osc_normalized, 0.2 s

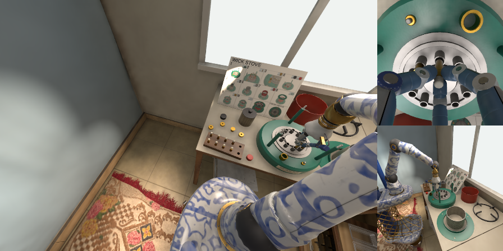R 458 -223 941, 0 -1 -100, 51 86 -1, 7, tips 0 -13 146, 9 5 146, -9 5 146. Base. Camera -5 173 1520, 55 18 -81, 32 -95 0

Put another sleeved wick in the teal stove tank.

[-0.002, -0.006, -0.021, 0.000, 0.000, 0.000, 1.00, 0.000, 0.000, 0.000, 0.000, 0.000, 0.000, 0.000, 0.000, 0.000, 0.000, 0.000, 0.000]
